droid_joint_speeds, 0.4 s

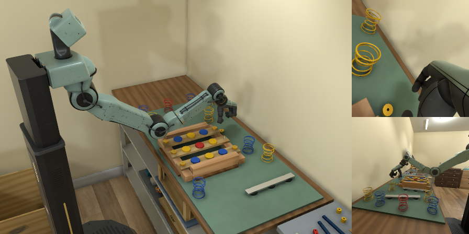R joints 13 47 72 13 -85 -26, 821 -109 95, 1 -7 -100, 97 26 -1, 27, tips 22 24 129, 22 88 130, 8 52 89, -13 48 79. Torso joints 544. Camera -312 -1288 1112, 48 71 -52, 83 -56 -1

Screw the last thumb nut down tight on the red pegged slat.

[0.06, 0.20, -0.51, 0.36, 0.14, -0.79, 0.77, 0.000, 0.000, 0.000, 0.000, 0.000, 0.000, 0.000, 0.000, 0.000, 0.000, 0.000, 0.000, 0.000]
